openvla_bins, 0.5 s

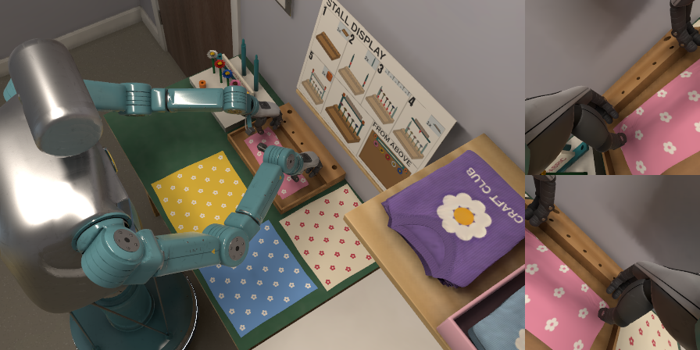R 123 0 1564, -1 51 86, 85 -45 28, 30, tips 15 24 124, 21 69 125, 4 69 125. L 17 -148 1650, -1 50 86, -85 45 -28, 30, tips 15 -24 124, 21 -70 126, 4 -70 125. Base. Camera 1399, 2 -51 -86

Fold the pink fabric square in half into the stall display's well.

103 128 91 128 128 128 79 128 128 128 128 128 128 128 128 128 100 124 93 127 127 129 81 128 128 128 128 128 128 128 128 128 128 128 128
